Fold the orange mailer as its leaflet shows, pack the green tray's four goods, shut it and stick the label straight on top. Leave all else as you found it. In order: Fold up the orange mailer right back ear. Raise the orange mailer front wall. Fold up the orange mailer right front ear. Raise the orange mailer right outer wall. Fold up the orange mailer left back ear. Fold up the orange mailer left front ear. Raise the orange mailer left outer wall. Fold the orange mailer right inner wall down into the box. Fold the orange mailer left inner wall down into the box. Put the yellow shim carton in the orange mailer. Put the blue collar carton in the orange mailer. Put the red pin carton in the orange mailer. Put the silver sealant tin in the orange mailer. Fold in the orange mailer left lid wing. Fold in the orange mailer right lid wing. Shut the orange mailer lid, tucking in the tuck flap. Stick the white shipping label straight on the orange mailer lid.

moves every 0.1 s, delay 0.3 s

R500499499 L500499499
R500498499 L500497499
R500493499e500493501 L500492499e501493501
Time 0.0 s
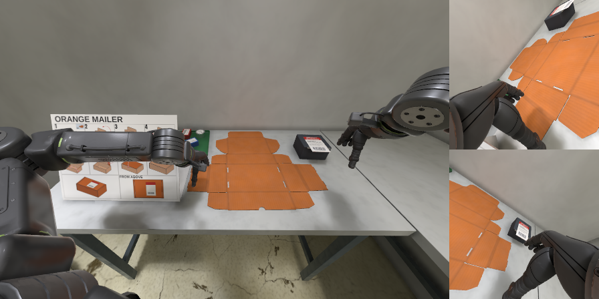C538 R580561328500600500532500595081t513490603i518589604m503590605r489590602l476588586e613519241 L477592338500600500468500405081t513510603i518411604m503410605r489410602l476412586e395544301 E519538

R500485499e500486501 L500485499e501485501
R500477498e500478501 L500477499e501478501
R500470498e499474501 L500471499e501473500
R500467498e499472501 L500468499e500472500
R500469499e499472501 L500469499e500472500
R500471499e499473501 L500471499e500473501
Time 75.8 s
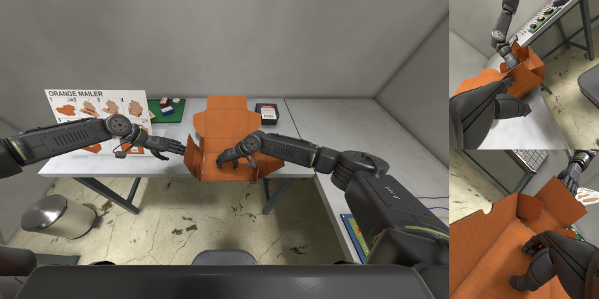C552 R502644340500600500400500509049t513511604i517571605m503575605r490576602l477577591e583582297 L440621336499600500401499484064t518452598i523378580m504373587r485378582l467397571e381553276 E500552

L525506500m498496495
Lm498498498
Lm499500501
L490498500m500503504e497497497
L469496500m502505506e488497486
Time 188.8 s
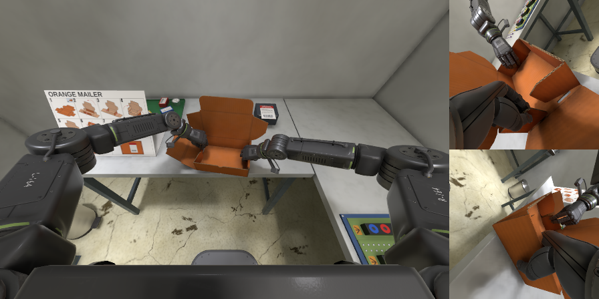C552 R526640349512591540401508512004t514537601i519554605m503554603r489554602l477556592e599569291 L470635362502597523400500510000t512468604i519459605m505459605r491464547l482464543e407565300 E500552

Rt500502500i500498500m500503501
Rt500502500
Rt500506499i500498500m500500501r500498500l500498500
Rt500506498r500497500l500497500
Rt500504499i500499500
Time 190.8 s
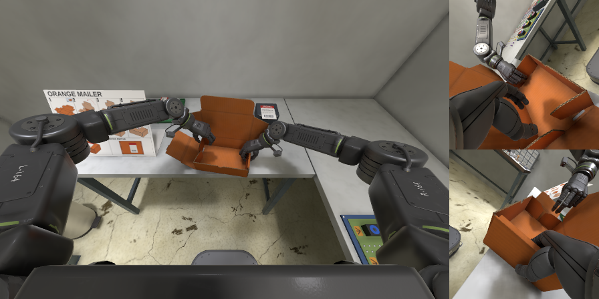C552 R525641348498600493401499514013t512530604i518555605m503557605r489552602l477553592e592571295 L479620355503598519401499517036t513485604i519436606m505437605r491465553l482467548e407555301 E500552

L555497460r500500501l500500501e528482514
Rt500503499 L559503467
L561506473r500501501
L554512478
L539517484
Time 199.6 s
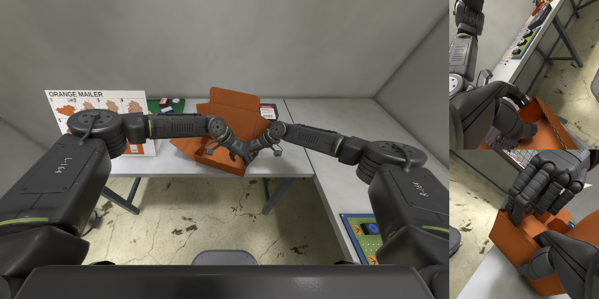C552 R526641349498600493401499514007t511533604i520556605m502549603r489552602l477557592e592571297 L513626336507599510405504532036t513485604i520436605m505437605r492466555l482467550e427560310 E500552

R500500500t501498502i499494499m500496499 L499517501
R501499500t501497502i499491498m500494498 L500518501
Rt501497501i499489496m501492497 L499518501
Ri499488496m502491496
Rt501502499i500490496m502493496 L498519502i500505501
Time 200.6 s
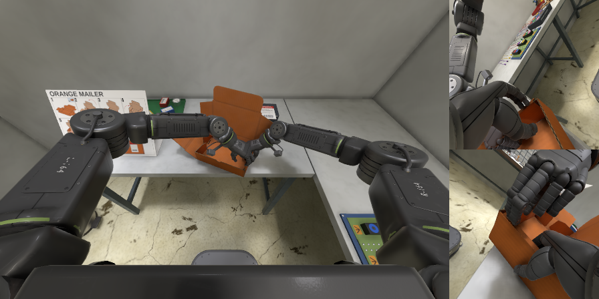C552 R526640349498600493401499514005t514528605i518548604m502544600r489552602l477557592e592571297 L515626335507599510405504532034t513485604i520440605m505436605r492466555l482467550e428560310 E500552

Rt499509500i497504502m499507504 Li499500501
Rt499512499i497504502m499508505 Li500499501
Rt499513497m500503501 Li500498502
Rt500513496i501498500m501498499 Li501496502
Rt500510494i503496498m501495497 Li501494503
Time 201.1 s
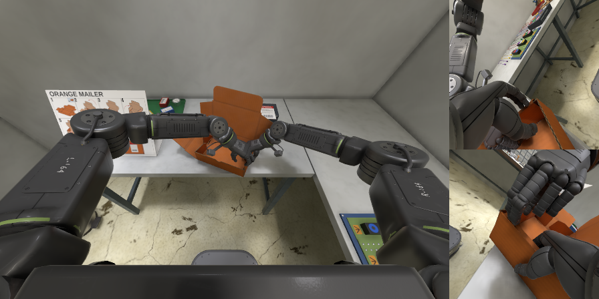C552 R526640349498600493401499514007t513531606i516552606m502549603r489552602l477557592e592571297 L515626336507599510405503532034t513485604i519441604m505436605r492466555l482467550e428560310 E500552

Rt498503496i504496498 Li501493503
Rt497497497i504496498m500494496 Li501492503
Rt497499496i502493497m501492495 Li501492503
Rt498501498i500494498m501494497 Li501492503
Rt500503500i499499500m500500501 Li501492503
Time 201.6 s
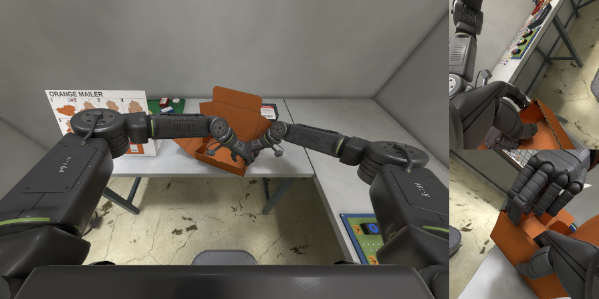C552 R526640349498600493401499514006t512532604i519553606m502549603r489552602l477557592e592571297 L515626336507599510405503532034t513485604i519440604m505436605r492466555l482467550e428560310 E500552

Rt501503502i499503501m500504502
Rt501502501i499504501m500505502r500502500l500502500
Rt501500500i499504500m500504501r500503500l500503500
Rt500499500i500504500m500504500r500504500l500504500
Rt500493500i500506500m500507501r500506500l500506500 Li501492502
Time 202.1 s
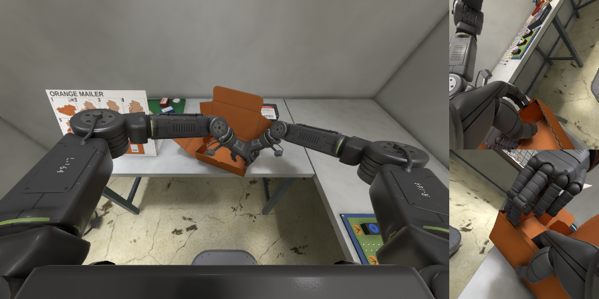C551 R526640349498600494401499514009t512529604i520553606m502549602r489552602l477557592e593571297 L515626336507599510405503532035t513485604i520438605m505436605r492466555l482467550e428560310 E500552

Rt500487500i499509500m500513502r500510500l500509500
Li501492502
Rt501492500m501506501l500503500
Rm501502501r501501500l500498500 Li501492502
hold
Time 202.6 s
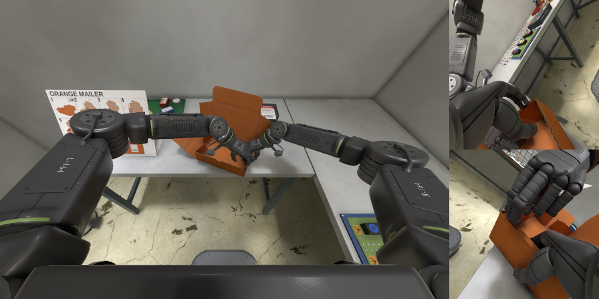C552 R526640349498600493401499514027t512520604i519561606m502560604r489561603l477566592e593571297 L515626336507599510405504532035t513485604i520438605m505436605r492466555l482467550e428560310 E500552

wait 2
R501500501 Li501492502
R501493501
R501484502501502500500 L499519503
R503473504502506499500
R504465505502510499500 L500518504i500492502
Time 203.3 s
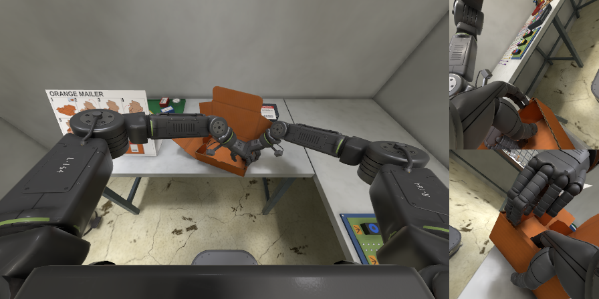C552 R527639349498600493401499514036t513515604i518564606m503564605r490564602l477565592e593571297 L515626336507599510405504532036t513485604i520437605m505436605r492466555l482467550e428560310 E500552

R505462506503514498500 L500518504
R506464506503516498500e516471494
R511471503503515499500 L499512503i499515502
R515480497503512499500 Li499519502
R513488494502508499500 Li499512499
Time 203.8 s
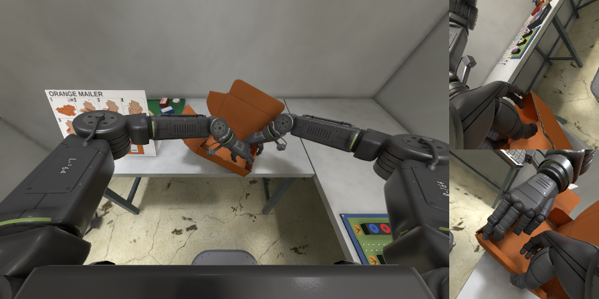C552 R528627350499600497403500526037t513514604i518564606m503564605r490564602l477565592e597564295 L515628336507599510406503533047t513485604i521415605m505436605r492466555l482467550e428561309 E500552

Li499511498
Li500508498
R500500500500500500500 L499500500
hold
R499500499 Li500501500
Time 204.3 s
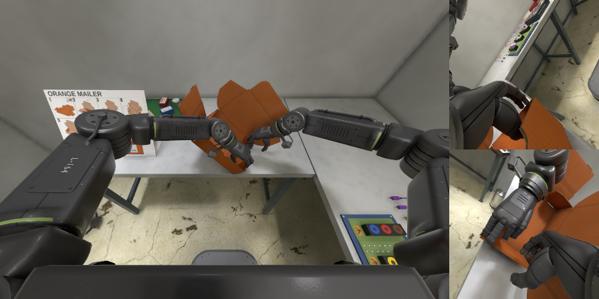C552 R532620349500600500408500539036t513515604i518564606m503564605r490564602l477565592e603557290 L514629336504599512405500532035t513485604i520438605m505436605r492466555l482467550e429560309 E500552

Li500499500
hold
L499501499i500498500
Li500498500
Li500498500
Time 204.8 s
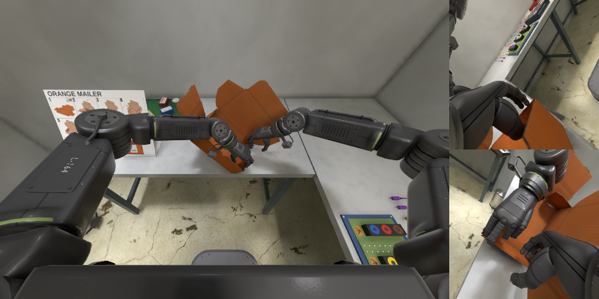C552 R532620349500600500408500539036t513515604i518564606m503564605r490564602l477565592e604557290 L514630336504599512405500532034t513485604i520440605m505436605r492466555l482467550e429560309 E500552

Li500498500
Li500498500
hold
hold
hold
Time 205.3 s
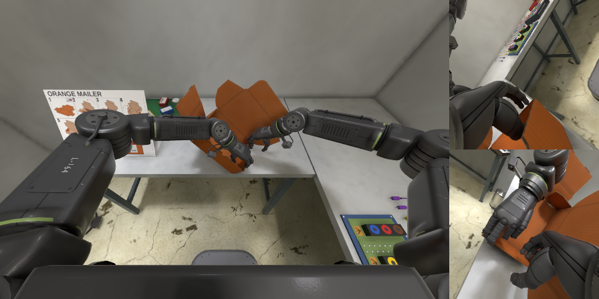C552 R532620349500600500408500539036t513515604i518564606m503564605r490564603l477565592e604557290 L514630336504599512405500532036t513485604i520437605m505436605r492466555l482467550e430560309 E500552

hold
hold
hold
L496490501t500505500i500495500m500495500e499492501
L493481504t500507500i500493500m500493500
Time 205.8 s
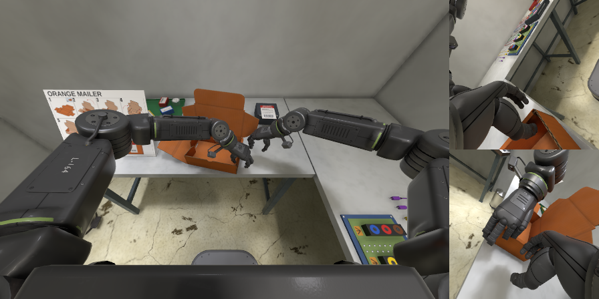C552 R532620349500600500408500539036t513515604i518564606m503564605r490564602l477565592e604557290 L514630336504599512405500532037t513485604i520436605m505436605r492466555l482467550e430560309 E500552

L485472510499498500500
L477470516498496500500
L465476522496494501500
L454486527495492501500
L446494530494491501500e479501494
R496500499500499500500 L444499531494490501500
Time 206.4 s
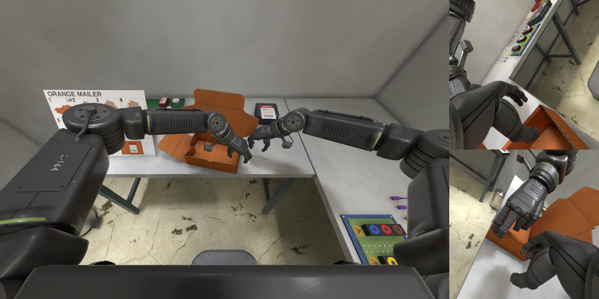C552 R532621349500600500408500539036t513515604i518564606m503564605r490564602l477565592e604557290 L510622339503599511405500530050t512492604i520429605m505429605r492466555l482467550e426556308 E500552

R482499497500493500500 L448509528494491502500
R467499496500488500500 L455521523495493502500
R462503495500486500500 L466538515
R468508496500489500500 L477550509
R480508497500493500500 L487553503500499500500e513531499
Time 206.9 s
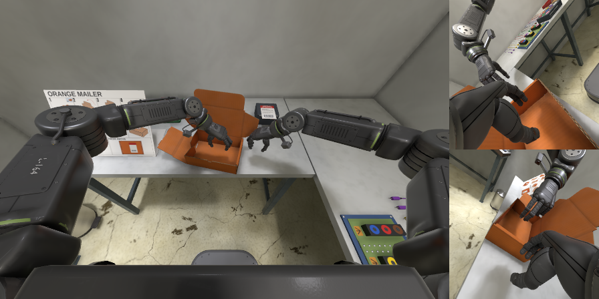C552 R530621349500600500406500535036t513515604i518564606m503564605r490564602l477565592e601558292 L488621352501600502401500517050t512492604i520429605m505429605r492466555l482467550e416558305 E500552

L494549500
L497537499
L499526498
hold
L500506498
